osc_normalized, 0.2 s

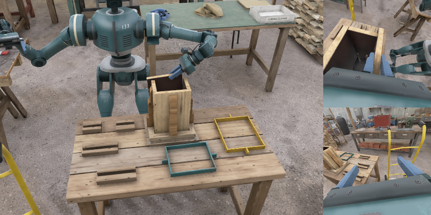R 373 -469 429, 84 45 -28, 50 -86 10, 110. L 426 297 309, 8 -79 -60, -99 -10 0, 18. Base. Camera 1624 212 1063, -78 2 -62, 4 100 -1

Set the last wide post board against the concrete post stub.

[0.000, 0.000, 0.000, 0.000, 0.000, 0.000, -1.00, -0.001, 0.018, -0.019, -0.026, -0.013, -0.001, 1.00, 0.000, 0.000, 0.000]
